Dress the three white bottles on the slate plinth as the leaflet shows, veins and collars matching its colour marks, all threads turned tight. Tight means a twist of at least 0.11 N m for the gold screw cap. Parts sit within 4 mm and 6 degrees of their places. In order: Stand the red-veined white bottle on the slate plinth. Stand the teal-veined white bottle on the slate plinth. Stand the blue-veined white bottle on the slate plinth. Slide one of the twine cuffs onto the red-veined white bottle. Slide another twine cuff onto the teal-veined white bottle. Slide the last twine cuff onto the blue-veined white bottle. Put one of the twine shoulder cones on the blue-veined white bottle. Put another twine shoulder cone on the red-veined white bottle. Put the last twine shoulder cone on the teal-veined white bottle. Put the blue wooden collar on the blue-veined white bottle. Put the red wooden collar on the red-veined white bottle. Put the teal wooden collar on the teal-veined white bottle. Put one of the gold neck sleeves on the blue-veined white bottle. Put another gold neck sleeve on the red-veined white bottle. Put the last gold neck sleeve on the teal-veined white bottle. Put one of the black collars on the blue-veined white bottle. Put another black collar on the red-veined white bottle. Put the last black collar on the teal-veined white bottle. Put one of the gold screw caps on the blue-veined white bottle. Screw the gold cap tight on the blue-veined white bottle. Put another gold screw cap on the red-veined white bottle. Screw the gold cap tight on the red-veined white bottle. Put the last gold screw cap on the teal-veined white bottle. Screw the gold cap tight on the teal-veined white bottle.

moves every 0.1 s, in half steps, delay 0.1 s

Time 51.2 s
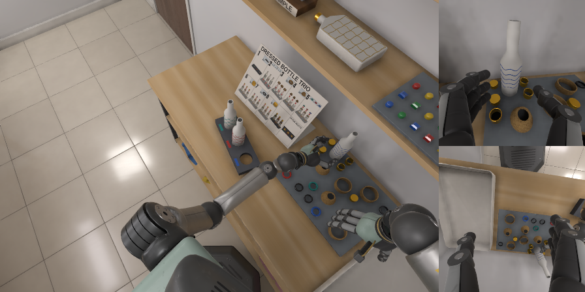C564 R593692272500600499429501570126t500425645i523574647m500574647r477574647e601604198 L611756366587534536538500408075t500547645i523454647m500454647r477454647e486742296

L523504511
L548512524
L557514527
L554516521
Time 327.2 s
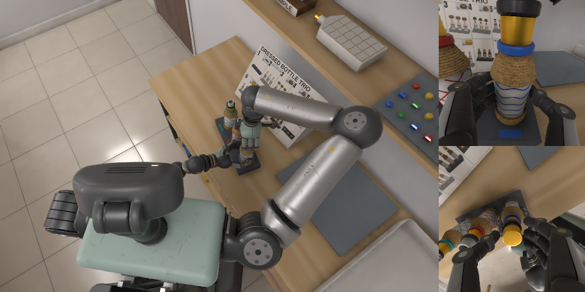C564 R524729368500600500515500401041t500470645i523529647m500529647r477528647e576628322 L524763368590526534535500406051t500535644i523467646m500466647r477467646e399753297

R497498500501396499500e503508503
R499498499501394499500
R497498497501396499500
R497498497500394500500e500504503
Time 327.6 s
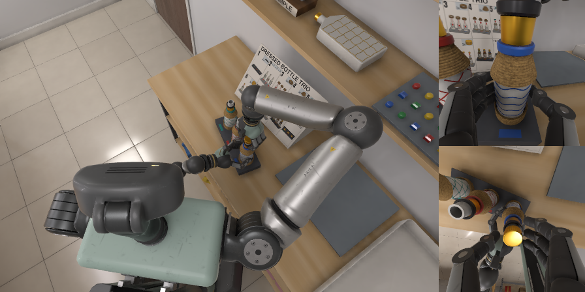C564 R525729369500600500580500441041t500470645i523529647m500529647r477528647e576628322 L524763368590526534535500406051t500535644i523467646m500466647r477467646e399753297

R499498499500396500500
R499498499501396499500
R497498497501398499500
R496498498501402499500
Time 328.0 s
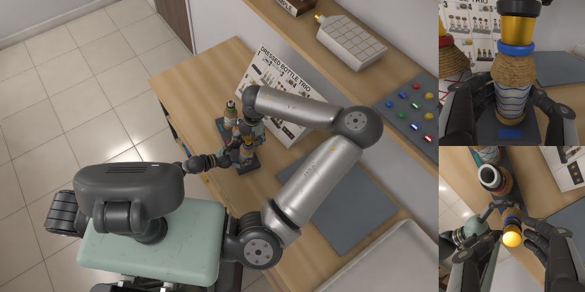C564 R525729369500600500599500516041t500470645i523529647m500529647r477528647e576628322 L524763368590526534535500406051t500535644i523467646m500466647r477467646e399753297

R497498500500440500500
R499498499500480500500
hold
R497498497500500500500
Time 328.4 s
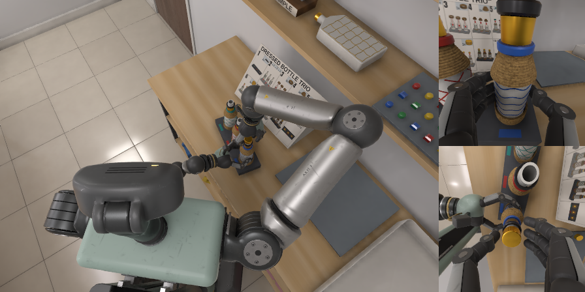C564 R524729369500600500581500559041t500470645i523529647m500529647r477528647e575626322 L524763368590526534535500406051t500535644i523467646m500466647r477467646e399753297

Rt500502500i500498500m500498500r500498500
R497496497t500503500m500499500
R497494497t500508498i500496499m500496499r500496499
Rt500503500i500497500m500497500r500497500
Rt500505500i500495500m500494500r500495500
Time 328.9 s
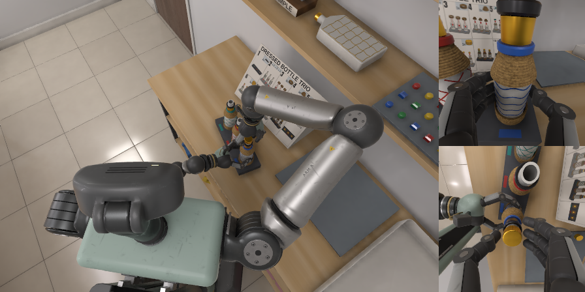C564 R524729368500600500581500559037t500472645i523527647m500527646r477526647e575626322 L524763368590526534535500406051t500535644i523467646m500466647r477467646e399753297

Rt500506500i500492500m500492500r500492500
Rt500504500i500490500m500490500r500495500
Rt500499500i500495500m500501500r500495500
Ri500496500r500495500
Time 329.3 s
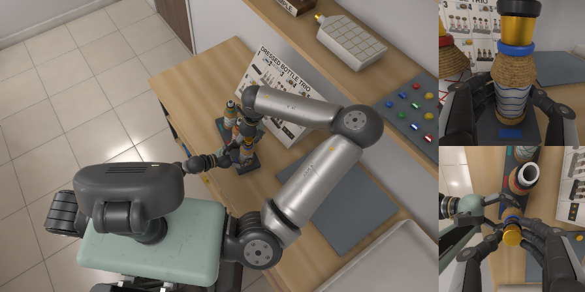C564 R524729368500600500581500559028t500477645i523519646m500523647r477520646e575626322 L524763368590526534535500406051t500535644i523467646m500466647r477467646e399753297

Rt500509497i500498499m500495498r500497499
Rt500517494i500494497m500489497r500494497
Rt500522491i500492496m500486496r500492496
R497498497t500519493m500485496
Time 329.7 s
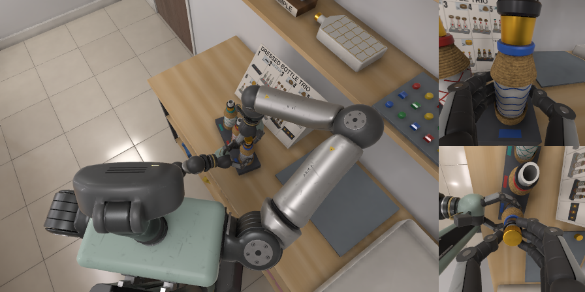C564 R524729368500600500581500559027t500479644i523515646m500524647r477515645e575626322 L524763368590526534535500406051t500535644i523467646m500466647r477467646e399753297

Ri500496499m500483495r500495499
Ri500498500m500480494
hold
Rt500517493i500498500m500479494
R499498499500506500500
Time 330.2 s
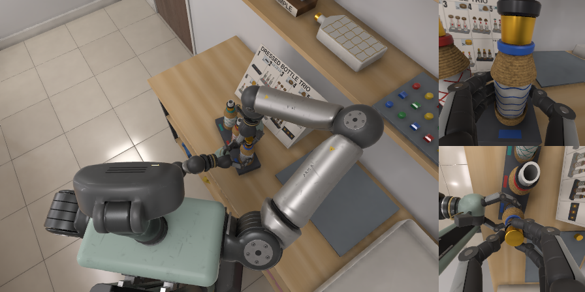C564 R524729368500600500581500559026t500482644i523508643m500525647r477510644e575626322 L524763368590526534535500406051t500535644i523467646m500466647r477467646e399753297

R499498499500542500500
R499498499500580500500
R496498498499598501500e504512504
R497498497499600501500
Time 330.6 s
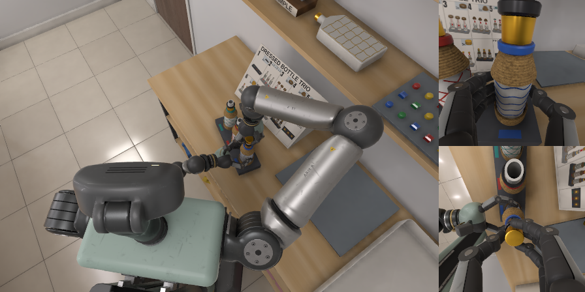C564 R524729368500600500595499531026t500482644i523507643m500525647r477510644e576628322 L524763368590526534535500406052t500535644i523467646m500466647r477467646e399753297

R497498497500600500500
R497500497500600500500
R497500497499600501500e504512504
R497500497499602501500m500478493r500497499
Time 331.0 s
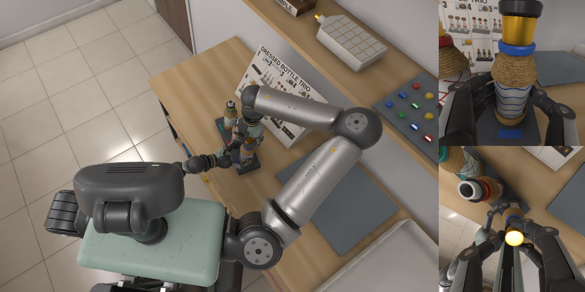C564 R524729368501600500591500458026t500482644i523507643m500525647r477510644e577631323 L524763368590526534535500406051t500535644i523467646m500466646r477467646e399753297

R497500497500598500500
R499500499500602500500
R499500499501600501500e504510502
R499500499501600501500
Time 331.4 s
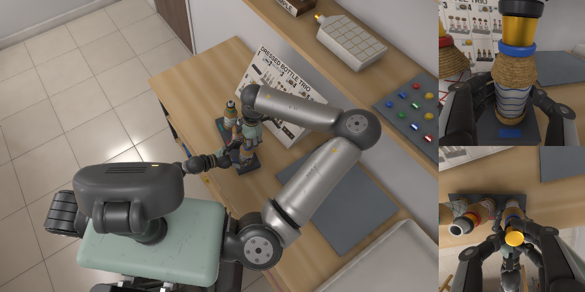C564 R524729368501600500536500407026t500482644i523507643m500525647r477510644e578634323 L524763368590526534535501406051t500535644i523468646m500466646r477467646e399753297

R497500497500600500500
R497500497500600500500e496494501
R497500497500598500500e492486500
R497500497500598500500
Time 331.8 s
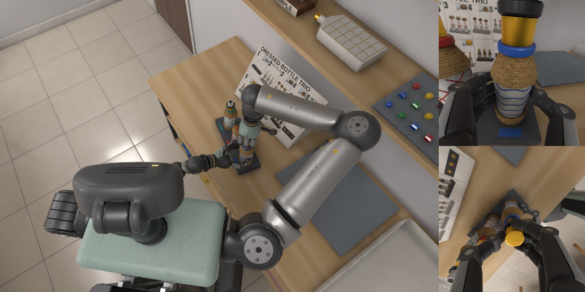C564 R524729368500600500461500408026t500482644i523507643m500525647r477510644e578634323 L524763368590526534535500406051t500535644i523468646m500466646r477467646e399753296

R499500499501602501500
R499500499501602501500e504512502
R497500497499602501500e493490501
R496500498499596501500
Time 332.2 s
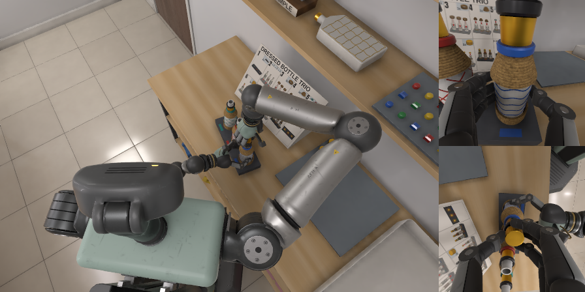C564 R525729368500600500409500460026t500482644i523507643m500525647r477510644e579635323 L524763368590526534536500407051t500535644i523467646m500466646r477467646e399753297

R496500498500574500500e497498503
R497500500500548500500
R497500500500538500500
R497500500500536500500t500516494m500477493
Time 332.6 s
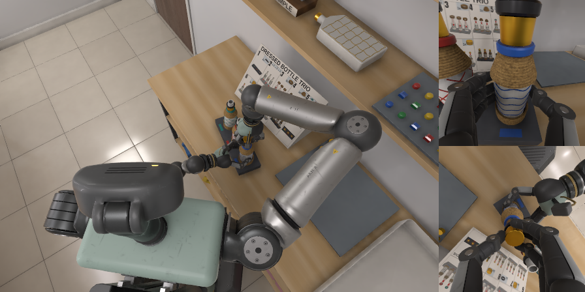C564 R524729368500600500401500515026t500482644i523507643m500525647r477509644e579634323 L524763368590526534536500407051t500535644i523467646m500466646r477467646e399753297

R497500500501536499500
R499500499501536499500
R499500499501536501500
R497500500501536501500e499500501
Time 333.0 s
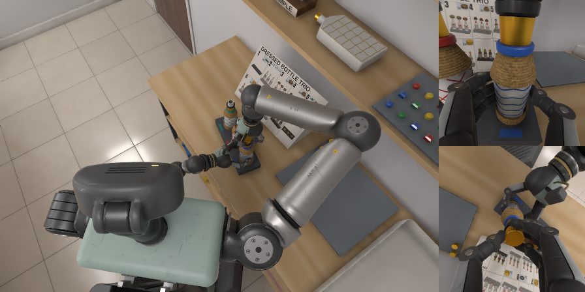C564 R524729368501600500409501542026t500482644i523507643m500525647r477509644e579636324 L524763368590526534536500407051t500535644i523467646m500466646r477467646e399753297

R497500500500536500500e493488501
R497500500500536500500e490484501
R496500498500538500500
R497500500500538500500
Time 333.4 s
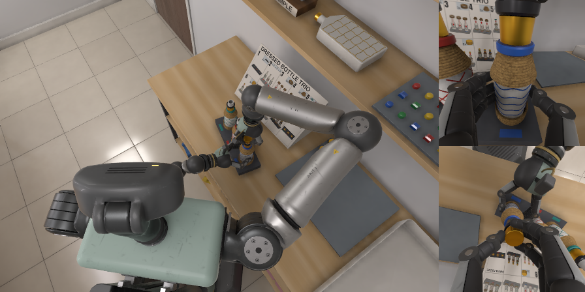C564 R524729368500600500424500565026t500482644i523507643m500525647r477509644e579634323 L524763368590526534536500407051t500535644i523467646m500466646r477467646e399753297

R499500499500536500500
R499500499500534500500e499500501
R497500500500536500500
R497498500500536500500
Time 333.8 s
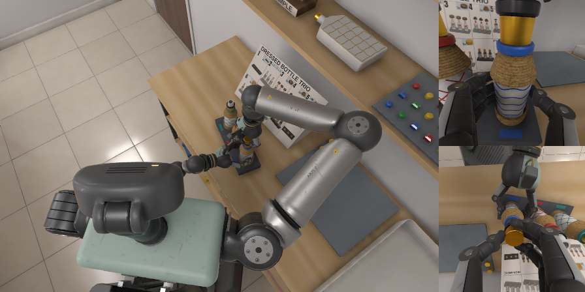C564 R524730368500600500445500583026t500482644i523507643m500525647r477509644e579634323 L524763368590526534535500407051t500535644i523467646m500466646r477467646e399753297

R497500500500536500500
R497500500500536500500
R499500499500536500500
R499500499501534499500
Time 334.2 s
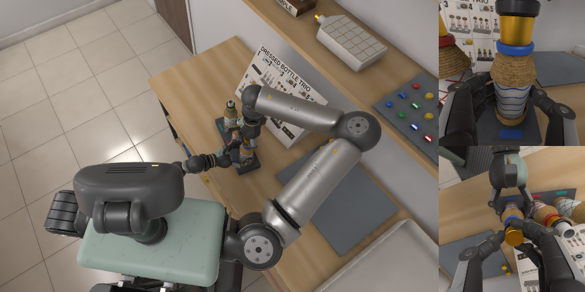C564 R524730368500600500470500595026t500482644i523507643m500525647r477509644e579636323 L524763368590526534535500407051t500535644i523467646m500466646r477467647e399753297

R497498500501520499500
R497498500
hold
R499500499500500500500
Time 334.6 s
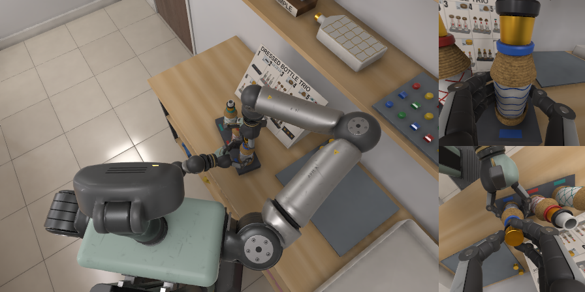C564 R524730368500600500486500599026t500481644i523507643m500525647r477509644e579636324 L524763368590526534535500406051t500535644i523467646m500466646r477467647e399753297

Rt500512496m500483495r500499500
Rt500504499m500494499
Rt500499500m500501500r500501500
Ri500501500
Ri500502500m500501500r500502500
Rt500500499m500501500r500502500
Rt500498499i500504500m500503499r500504500
Rt500493500i500511502m500506500r500512502
Rt500490500i500516503m500506499r500515502
